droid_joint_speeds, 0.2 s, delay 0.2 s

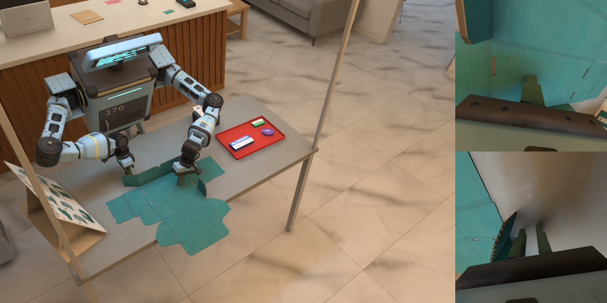R joints 114 34 -115 132 -123 76 16, 372 -125 841, 25 0 -97, -97 2 -25, 21. L joints 95 27 -85 85 85 -68 55, 537 57 835, 0 -35 -93, -2 -93 35, 0. Torso joints 427. Base. Camera 1581 -467 2178, -57 44 -70, 58 81 4

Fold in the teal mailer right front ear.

[0.04, 0.22, -0.03, 0.00, 0.00, -0.09, -0.20, 0.81, 0.00, -0.01, 0.00, 0.00, 0.00, 0.00, 0.01, 0.96, 0.000, 0.000, 0.000, 0.00]
